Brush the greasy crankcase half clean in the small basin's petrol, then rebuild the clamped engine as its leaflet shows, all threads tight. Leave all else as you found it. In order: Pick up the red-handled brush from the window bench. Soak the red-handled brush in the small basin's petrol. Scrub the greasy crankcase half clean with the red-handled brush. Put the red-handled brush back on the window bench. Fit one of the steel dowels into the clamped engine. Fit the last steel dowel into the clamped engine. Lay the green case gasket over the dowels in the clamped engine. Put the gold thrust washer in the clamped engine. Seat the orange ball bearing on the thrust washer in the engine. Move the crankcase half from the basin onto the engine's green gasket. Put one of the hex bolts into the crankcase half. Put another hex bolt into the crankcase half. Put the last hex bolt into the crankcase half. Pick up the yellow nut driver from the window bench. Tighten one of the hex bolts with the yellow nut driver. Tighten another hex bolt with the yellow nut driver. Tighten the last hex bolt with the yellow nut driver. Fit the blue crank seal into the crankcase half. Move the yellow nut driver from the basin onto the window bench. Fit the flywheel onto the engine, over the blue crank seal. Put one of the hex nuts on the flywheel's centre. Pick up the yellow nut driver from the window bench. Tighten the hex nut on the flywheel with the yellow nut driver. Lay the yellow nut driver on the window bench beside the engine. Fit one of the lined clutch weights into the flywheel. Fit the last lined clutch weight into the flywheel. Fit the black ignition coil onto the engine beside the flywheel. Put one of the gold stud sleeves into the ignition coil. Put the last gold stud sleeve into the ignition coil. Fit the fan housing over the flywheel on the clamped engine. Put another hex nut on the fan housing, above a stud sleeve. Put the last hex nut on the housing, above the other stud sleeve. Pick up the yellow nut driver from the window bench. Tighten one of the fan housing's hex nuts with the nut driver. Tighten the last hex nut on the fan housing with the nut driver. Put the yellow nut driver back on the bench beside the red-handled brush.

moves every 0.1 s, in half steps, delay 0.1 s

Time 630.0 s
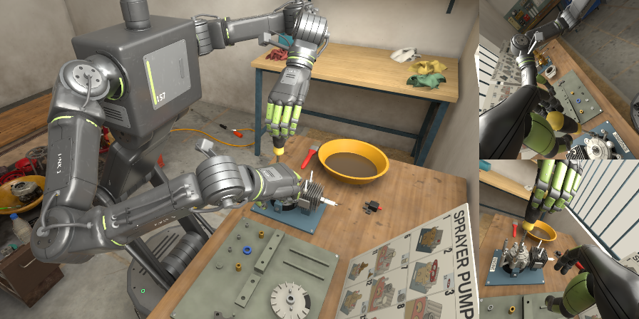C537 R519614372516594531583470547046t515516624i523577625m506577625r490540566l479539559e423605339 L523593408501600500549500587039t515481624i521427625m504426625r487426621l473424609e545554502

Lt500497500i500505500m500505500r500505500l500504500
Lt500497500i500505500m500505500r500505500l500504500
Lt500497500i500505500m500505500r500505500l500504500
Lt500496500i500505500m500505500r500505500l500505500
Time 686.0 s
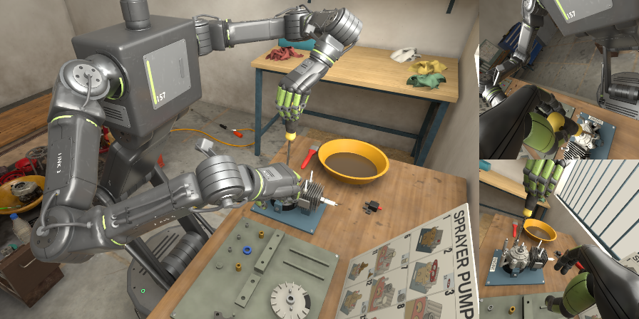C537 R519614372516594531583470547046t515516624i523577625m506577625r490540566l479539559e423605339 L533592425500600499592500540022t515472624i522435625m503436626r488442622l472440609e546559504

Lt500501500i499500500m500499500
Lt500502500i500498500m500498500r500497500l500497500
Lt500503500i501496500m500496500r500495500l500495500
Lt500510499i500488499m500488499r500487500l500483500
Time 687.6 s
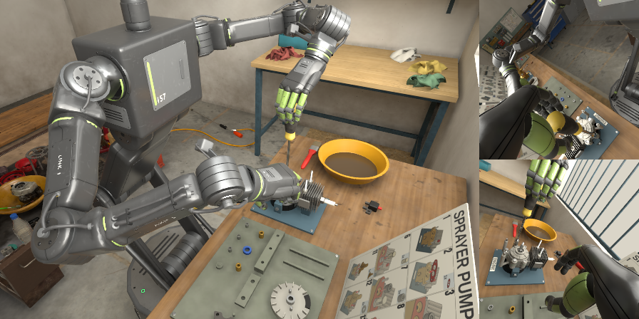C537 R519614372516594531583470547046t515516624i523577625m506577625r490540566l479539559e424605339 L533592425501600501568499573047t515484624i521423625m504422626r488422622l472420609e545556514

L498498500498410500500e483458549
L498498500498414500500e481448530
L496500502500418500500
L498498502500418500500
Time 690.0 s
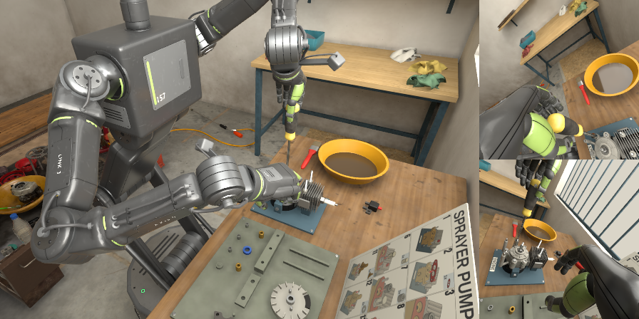C537 R519614372516594531583470547046t515516624i523577625m506577625r490540566l479539559e424605339 L534592425500600500466500406047t515484624i521423625m504422626r488422622l472420609e525522472

Lt500495500i500505500m500505500r500505500l500507500
hold
Lt500495500i500505500m500505500r500505500l501506500
Lt500496500i500505500m500505500r500505500l501506500
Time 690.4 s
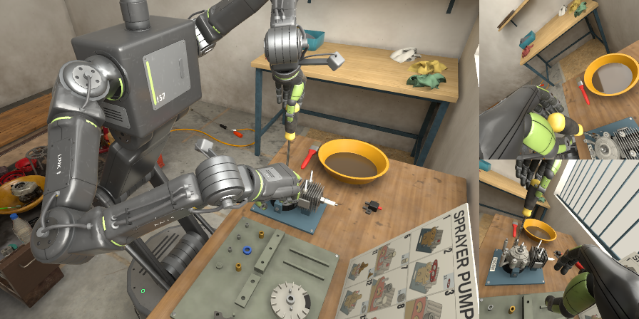C537 R519614372516594531583470547046t515516624i523577625m506577625r490540566l479539559e424605339 L534592424500600500466500406039t515481624i521427625m504426626r488426622l472426609e525522472

Lt500497500i500505500m500505500r500505500l500505500
Lt500497500i500505500m500506500r500505500l500505500
Lt500496500i500505500m500506500r500505500l500505500
Li500505500m500506500r500505500l500505500
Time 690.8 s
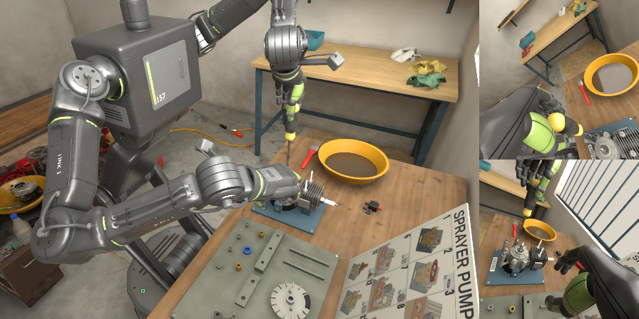C537 R519614372516594531583470547046t515516624i523577625m506577625r490540566l479539559e424605339 L534592424500600500466500406029t515477624i521433625m504432626r488432622l472432609e525522472

Lt500501500i500505500m500500499r500505500l500504500
Lt501491498i499504498m500503498r500506500l500503500
Lt502473492i499511496m500507497
Lt503467489i499514495m500510497
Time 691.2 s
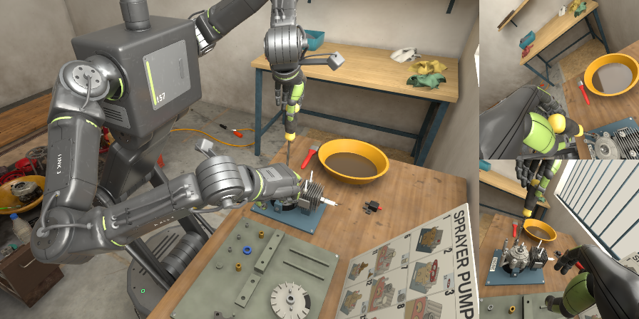C537 R519614372516594531583470547046t515516624i523577625m506577625r490540566l479539559e424605339 L534592424500600500466500406027t515477624i521437625m504435625r488439622l472438609e525522472

L498498504500508500500t503470490i499516495
L498498504500536500500t502472490i499517494m501512496r500501500l500501500e497488510
L500498504500566500500i499518494
L500500504500586502500
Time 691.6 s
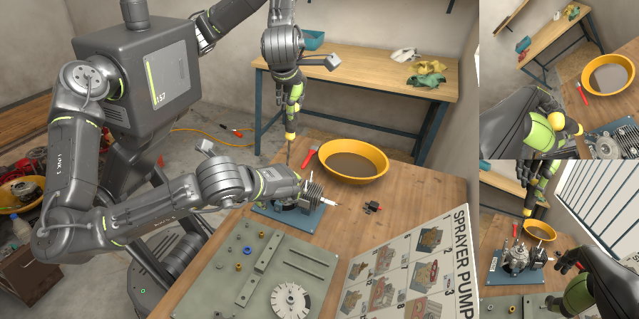C537 R519614372516594531583470547046t515516624i523577625m506577625r490540566l479539559e424605339 L534592424500600500455500411023t516473624i521435625m503434626r488441622l472439609e524521473

L498500504498596502500t502470489i499519493
L498500504498598500500t502467486i499521492m501514495e514490562
L498500502500598500500t503463483i499523491m501515494
L498500502500598502500t503461482i500524490
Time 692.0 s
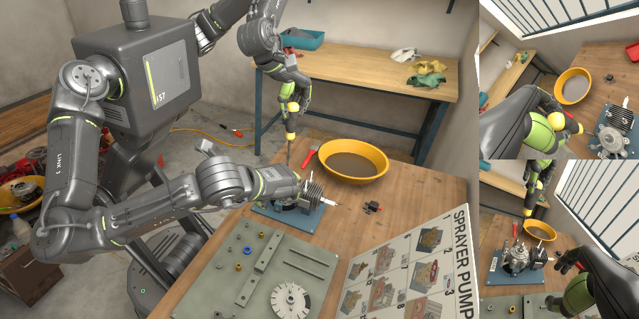C537 R519614372516594531583470547046t515516624i523577625m506577625r490540566l479539559e424605339 L533592424500600500408500461023t516473624i520435625m503435626r488442622l472440609e527518485

L498500504500600502500i500525490e527518589
L498500504500600502500t502462482
L496500504498598502500e524540595
L498500504498598502500
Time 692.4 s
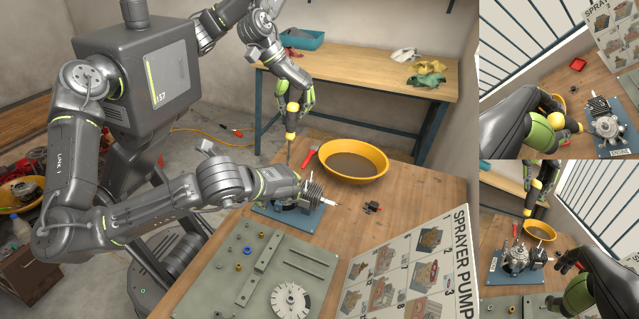C537 R519614372516594531583470547046t515516624i523577625m506577625r490540566l479539559e424605339 L533592424500600501407500536022t516472624i519435625m503435626r488442622l472440609e533522504

L498500504500596502500
L498500504500590502500e514550562
L500500504498582502500
L500500502500578502500t501462482
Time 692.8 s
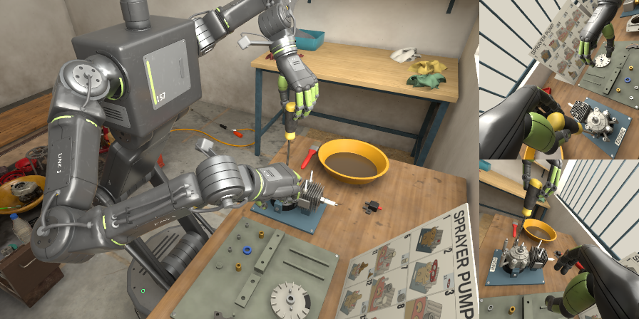C537 R520614372516594531583470547046t515516624i523577625m506577625r490540566l479539559e424605339 L533592425501600501455500589022t516472624i519435625m502435626r488442622l472440609e536532521

L500500502500578502500e525574509
L500500502500580502500e533598491
L502500504502586502500
L500500504502592502500
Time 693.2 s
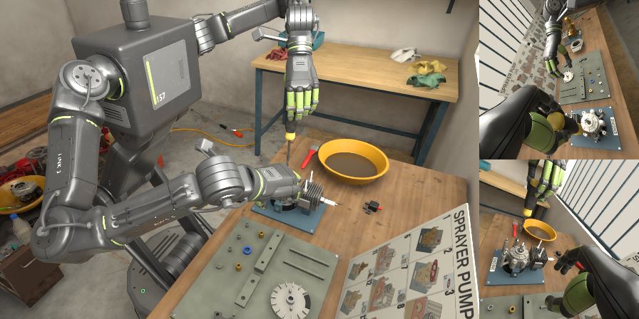C537 R519614372516594531583470547046t515516624i523577625m506577625r490540566l479539559e424605339 L533592425501600500513500599022t516472624i519435625m502435626r488442622l472440609e541548524

L498500502500598500500t500462483
L498498502500598500500
L500498502502582500500
L500498502500564500500
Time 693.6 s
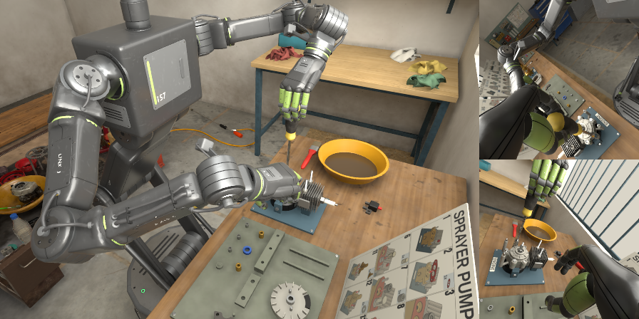C537 R520614372516594531583470547046t515516624i523577625m506577625r490540566l479539559e424605339 L533592425501600500575500566023t514472624i519435625m502434626r488442622l472440609e545557512

L498498502500536498500t501465485i501523491
Lt499472489i502519493m502513495
Lt499474490
L500498504500500500500t500473490i500518494
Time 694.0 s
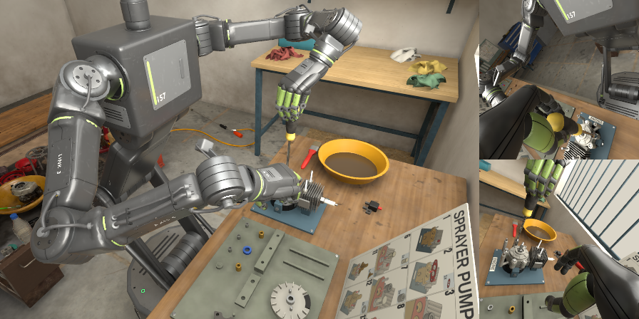C537 R519614372516594531583470547046t515516624i523577625m506577625r490540566l479539559e423605339 L533592425501600499592500540023t513473624i520436625m503434626r488442622l472440609e546559504

L500498502t502472490i498515495
hold
Lt503478494i499511497m501510497
Lt501492499i500504499m500503499
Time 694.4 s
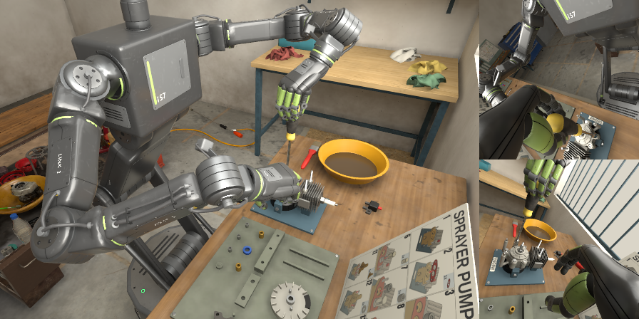C537 R519614372516594531583470547046t515516624i523577625m506577625r490540566l479539559e423605339 L533592425500600499592500540023t510474624i521437625m503434626r488442622l472440609e546559504

Lt500501500i501499500m500499500r500499500l500499500
Lt500502500i501497500m500497500r500496500l500496500
Lt500504499i500495500m500495500r500494500l500494500
Lt502511499i500486499m500488499r500481500l500485501
